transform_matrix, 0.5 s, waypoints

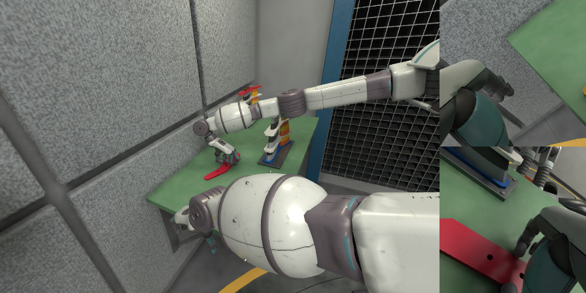R 808 -394 805, -2 0 -100, -90 43 2, 26, tips 25 25 135, 27 88 135, 9 54 81. L 899 95 863, -1 0 -100, -83 56 1, 119, tips 21 14 152, 34 -128 154, 9 -130 155. Base. Camera 757 496 1422, 8 -87 -49, -100 -5 -8
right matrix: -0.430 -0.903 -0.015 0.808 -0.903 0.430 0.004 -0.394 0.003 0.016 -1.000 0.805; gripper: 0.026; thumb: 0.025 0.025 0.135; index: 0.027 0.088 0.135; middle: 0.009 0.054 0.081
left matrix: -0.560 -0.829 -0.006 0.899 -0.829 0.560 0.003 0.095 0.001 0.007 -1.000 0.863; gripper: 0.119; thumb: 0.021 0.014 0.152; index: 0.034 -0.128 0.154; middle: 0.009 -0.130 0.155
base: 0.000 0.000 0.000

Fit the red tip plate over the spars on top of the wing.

right matrix: -0.706 -0.708 -0.008 0.807 -0.708 0.706 0.003 -0.397 0.004 0.008 -1.000 0.885; gripper: 0.012; thumb: 0.026 0.047 0.126; index: 0.029 0.067 0.126; middle: 0.009 0.055 0.078
left matrix: -0.560 -0.829 -0.006 0.899 -0.829 0.560 0.003 0.095 0.001 0.006 -1.000 0.863; thumb: 0.022 0.014 0.152; index: 0.034 -0.130 0.154; middle: 0.009 -0.131 0.155
